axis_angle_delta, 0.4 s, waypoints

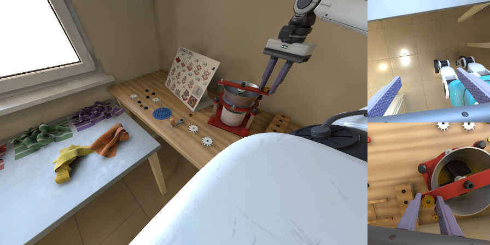R 207 -633 225, 1 0 -100, 96 -29 0, 35. L 257 271 308, 0 0 -100, 0 -100 0, 128. Base. Head -46 43. Camera 128 -59 469, 51 -52 -68, -72 -70 0

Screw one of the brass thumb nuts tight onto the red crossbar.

right position: -0.1 0.0 0.0; rotation: -0.02 0.01 1.00 19.1; gripper: 2.9
left position: 0.0 0.0 0.0
base: 0.0 0.0 0.0
head: 0.1 0.0
